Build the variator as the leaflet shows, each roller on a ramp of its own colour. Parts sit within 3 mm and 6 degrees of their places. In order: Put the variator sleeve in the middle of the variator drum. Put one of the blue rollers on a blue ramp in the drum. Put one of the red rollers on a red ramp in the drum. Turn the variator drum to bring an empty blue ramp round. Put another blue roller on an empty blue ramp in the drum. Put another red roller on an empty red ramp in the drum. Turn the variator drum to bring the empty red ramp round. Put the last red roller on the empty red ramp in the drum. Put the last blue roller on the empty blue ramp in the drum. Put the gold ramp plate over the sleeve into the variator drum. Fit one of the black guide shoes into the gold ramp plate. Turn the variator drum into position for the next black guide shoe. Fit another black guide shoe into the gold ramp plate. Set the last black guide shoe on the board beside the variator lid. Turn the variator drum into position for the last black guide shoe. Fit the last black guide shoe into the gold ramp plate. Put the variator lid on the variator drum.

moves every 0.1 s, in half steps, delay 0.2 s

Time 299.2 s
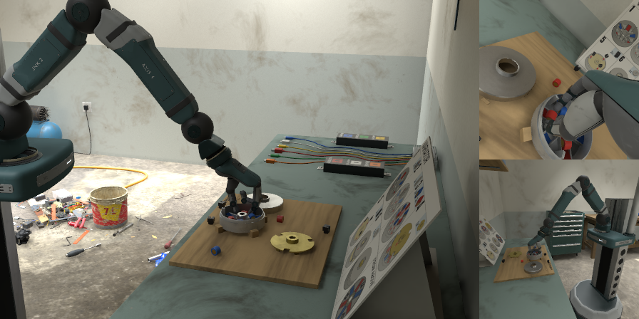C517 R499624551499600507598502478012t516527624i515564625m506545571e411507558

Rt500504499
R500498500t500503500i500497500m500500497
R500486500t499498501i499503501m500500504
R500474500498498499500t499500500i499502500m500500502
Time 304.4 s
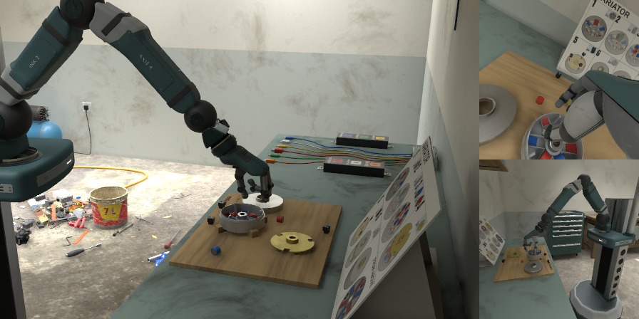C517 R507614549510597521590500457019t515522625i515568626m507544574e409505557

R509502501500498500500t500503499i500495499m500500499
R509502501t500503500i500497500m499500500
R510504499497498501500t500503499i500497499
R514504497497496501500t501506499i501495499m500500498
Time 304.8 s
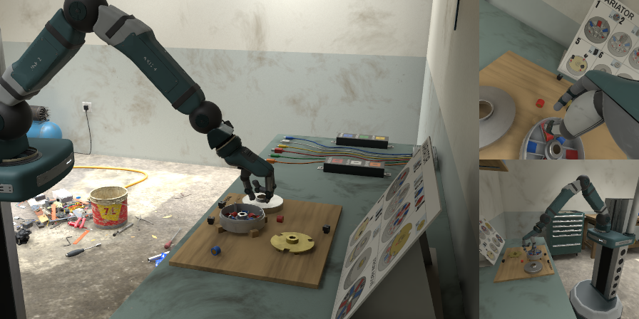C517 R509615549509597520591500458010t515528624i515562625m507543574e410507557

R518506497t500501500i500499500m500500501
R527510498497496501500t500503499i500496499m500500499
R533512499496494502500t499499501i499503501m500500502
R529518499496494502500m500500501
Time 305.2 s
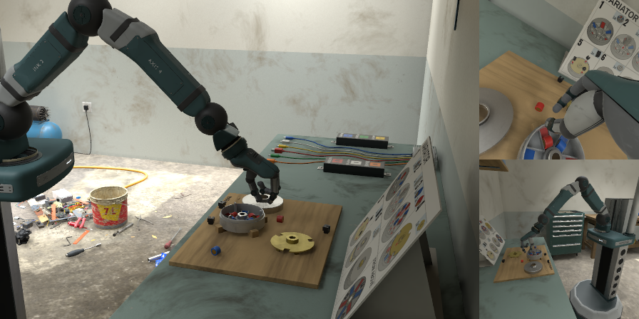C517 R513616548508598519592500460006t516531624i516560625m506543573e413510556

R519520500t500499501
R509512501
R503504499
hold
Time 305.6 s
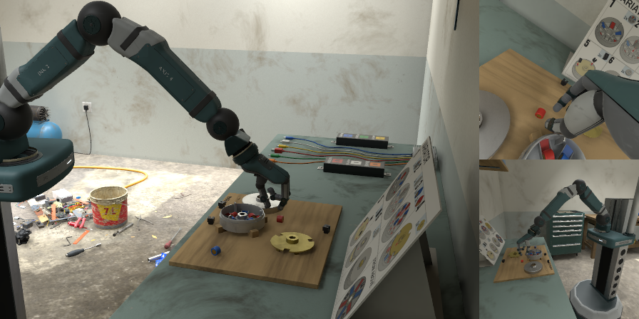C517 R517620548506598517593500463007t515531624i515562626m506543574e417514556

hold
R507502507500498500500
R516508512
R518524513500498500500
R513536510
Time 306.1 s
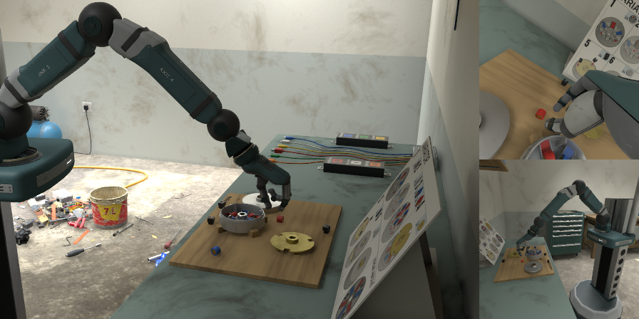C517 R519620549506598517593500464007t515531624i515562626m506543574e419515557

R509534505
R503526502
R500514500
hold
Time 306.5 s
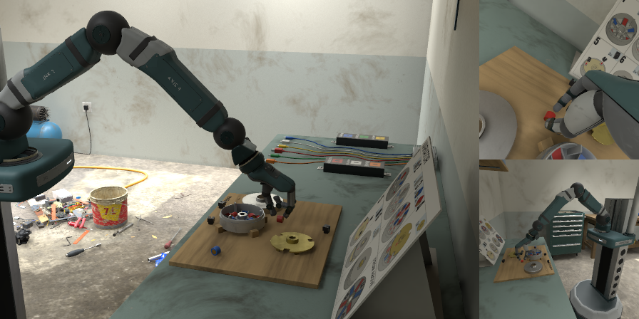C517 R521627551506598518593500464007t515531624i515562626m506543574e422520557

hold
Rt500506500i501495500
hold
Ri501494500
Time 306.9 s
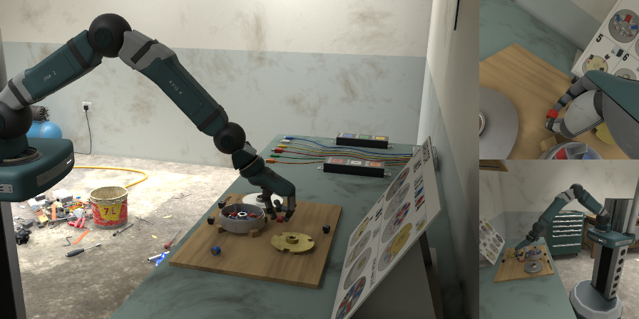C517 R521628551506598518593500464006t515532624i515562626m506543574e422520557

Rt500502499i500497499
Rt501505498i501494498m500500498
R500500500500500500500m500500497
Rt501507498i501494498
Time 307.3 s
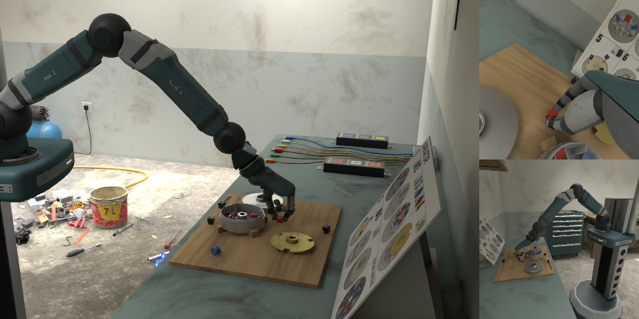C517 R521628551506598518593500464003t515534625i516559626m506543574e422520557

Rm500500497
hold
Rm500500497
hold
R500498500m500500497
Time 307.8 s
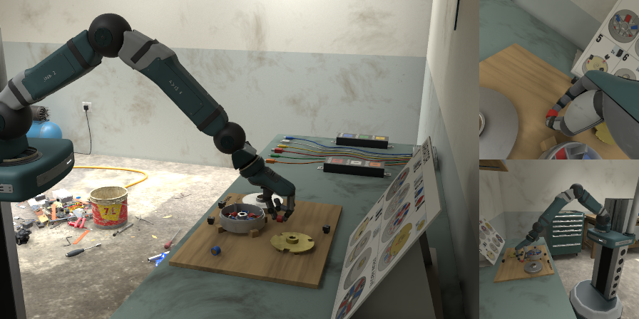C517 R521628551506598518593500464002t515534624i516559626m506544569e422520557

R500486500
R497468498
R484444492496496500500
R466430484490490501500
R441444471484484504500
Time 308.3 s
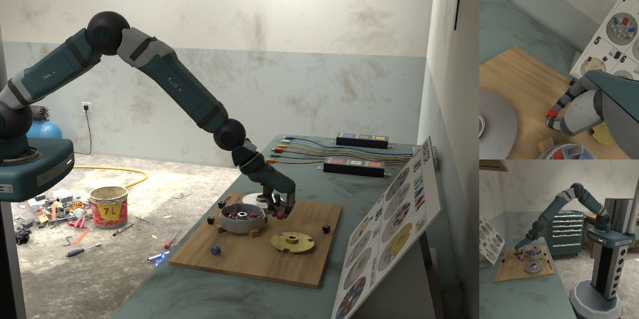C517 R520623551506598517594500465003t515534624i516559626m506544567e419516557

R419472460479480508500
R414498457476478509500
R422514459479480508500
R448526473485486505500
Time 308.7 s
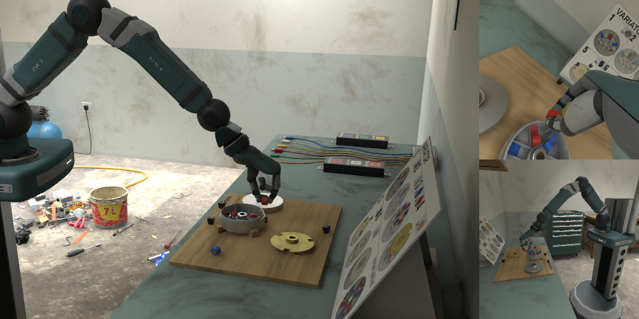C517 R506614543502600505597499477002t515534624i516559626m506544567e408505555

R476530485493494503500
R491520495
hold
hold
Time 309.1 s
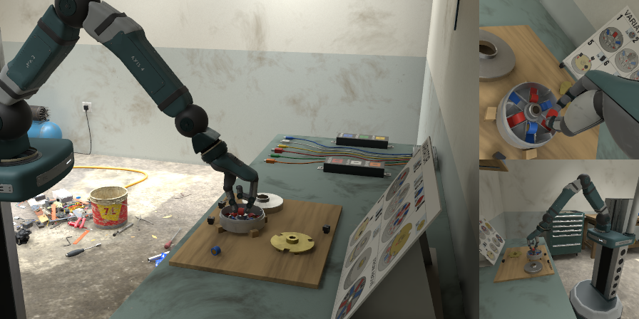C517 R497619538499600496599500485002t515534624i516559626m506544567e407504554

hold
R501512498
R501522498499502497500
R501524498500502496500
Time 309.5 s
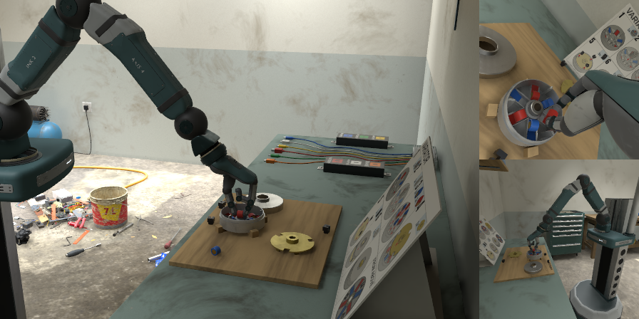C517 R497619538499600496599500485002t515534624i516559626m506544567e407505554

R500520500499500497500t500505499i500496499m500500499
R497514501t500502500i500498500m500500499
Rt500499500i500501500m500500501
R500500500t500497500i500503500m500500501
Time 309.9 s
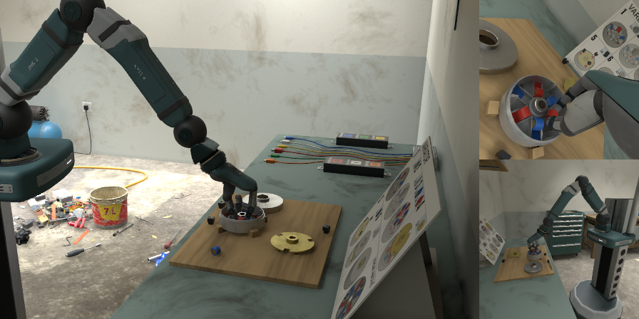C517 R497624538501600496599498484003t515534624i516559626m506544567e409506553

Rt500495500i500504500
Ri500504500
Rt500498500m500500501
Rm500500502
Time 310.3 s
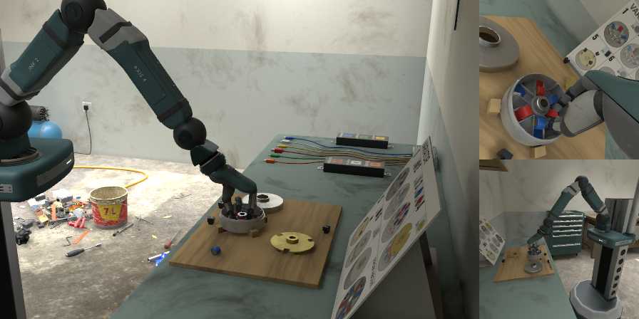C517 R497624538501600496599498485008t515530625i516562626m506544568e410507553

hold
Rm500500502
hold
hold
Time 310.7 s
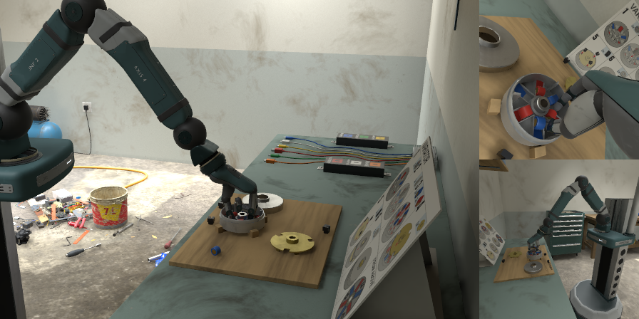C517 R497624538501600496599498485010t515529625i516564626m506544570e410507553

R500484500
R500466500
R500448500m500500502
R497438493500502500500t500498500i499502500
R482460463505516499500m500500502
